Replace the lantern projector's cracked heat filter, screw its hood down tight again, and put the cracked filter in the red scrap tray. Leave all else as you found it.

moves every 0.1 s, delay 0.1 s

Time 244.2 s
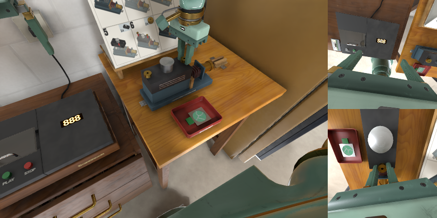C554 R515582363500600500436500577023e577513329 L421552321500600499589500545110e391514258

R500499499500476500515
R500499499500453500511
R500499499500443500500
R500500499500444500500
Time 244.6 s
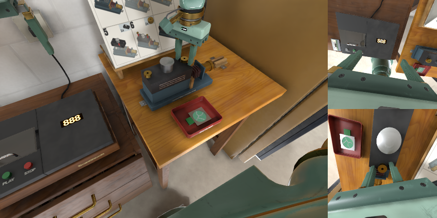C554 R515582363500600500409500542034e578517330 L421552321500600499589500545110e391514258

R500500500500444500500
R500499500500444500500
R500499499500444500500
R501500499501444500500
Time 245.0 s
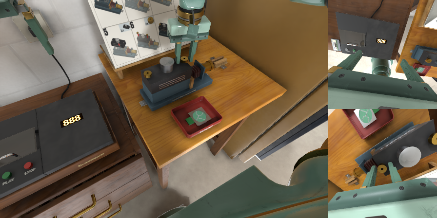C554 R515582363500600500408500461034e579523331 L421552321500600499589500545110e391514258

R501500500501444500500
R500499500500443500500
R500499499500444500500
R500500499501444500500
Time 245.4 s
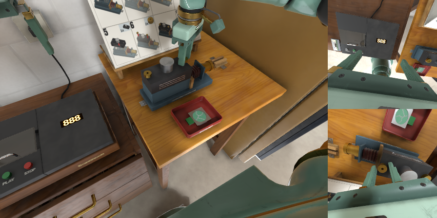C554 R515582363500600500468500405034e580528331 L421552321500600499589500545110e391514258

R500500499501444500500e500508501
R500500499500443500500
R500499500500443500500
R500499500501444500500
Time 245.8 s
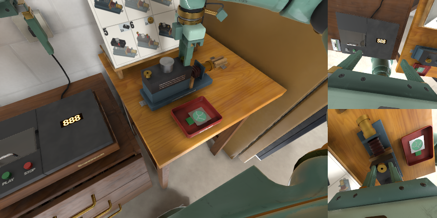C554 R515582363500600500549500413034e580532332 L421552321500600499589500545110e391514258

R500499499501444500500
R500500499501444500500
R500500499501444500500
R500499499501444500500
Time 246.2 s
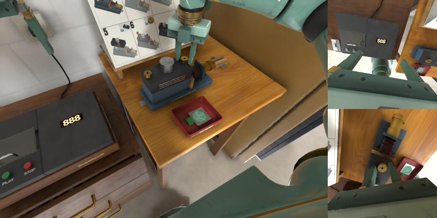C554 R515582363500600500598500478034e580537332 L421552321500600499589500545110e391514258

R500499499500444500500
R500500499500444500500
R500500500501444500500
R501499500501444500500
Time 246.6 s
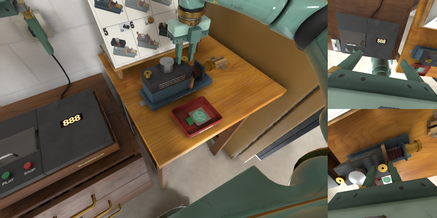C554 R515582363500600500582500558034e579542332 L421552321500600499589500545110e391514258

R501499499500443500500
R500500499500448500466
R500500500500468500500
R499500499500493500500
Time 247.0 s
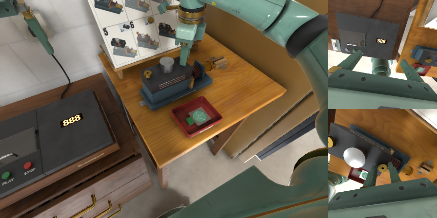C554 R515582363500600500518500598024e577547332 L421552321500600499589500545110e391514258

R499500499500523500500
R499500499500545500500
R499500499500556500500
R499500499499556500500
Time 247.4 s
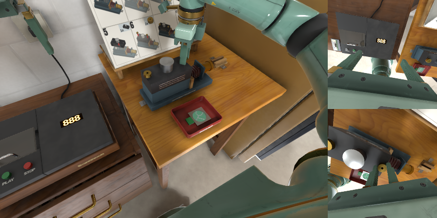C554 R515582363500600500555500583023e578543332 L421552321500600499589500545110e391514258

R500500499499556501500
R500500499500556501500
R500500499500557500500
R500500499499556500500
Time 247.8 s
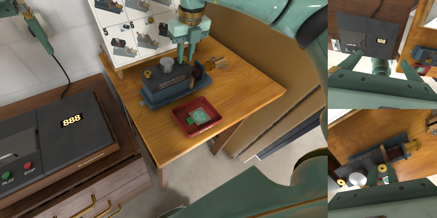C554 R515582363500600501599500515023e579538332 L421552321500600499589500545110e391514258

R500500499499556500500
R500500500499556500500
R500500499499556500500
R500500499499556500500
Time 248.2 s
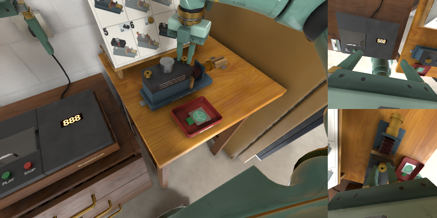C554 R515582363500600500570500429023e580533332 L421552321500600499589500545110e391514258

R500500499500556500500
R500500499500557500500
R501500499499556500500
R501500499499555500500
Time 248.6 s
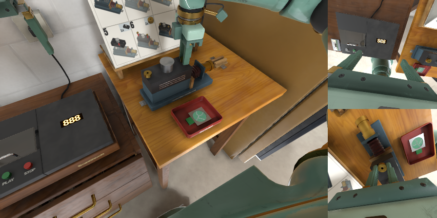C554 R515582363500600501505501400023e580528331 L421552321500600499589500545110e391514258

R501500499499556500500
R501500499499556500500e500487498
R500500498499556501500
R500500498499556501500
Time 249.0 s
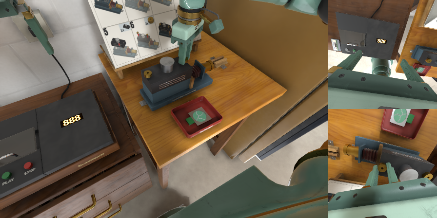C554 R515582363500600501429501429023e580523331 L421551321500600499589500545110e391514258

R500500498499556500500
R500500498499555500500
R500500498499556501500
R500500498499556501500e497485497 Le500500500
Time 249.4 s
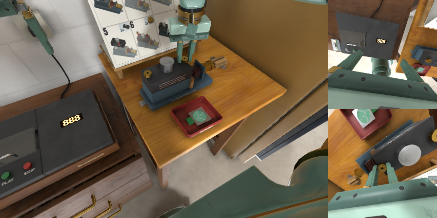C554 R515582363500600501400500506023e579518330 L421551321500600499589500545110e391514258

R500500498499555501500
R500500498499552500500
R500500498500533500500
R500500498500512500500
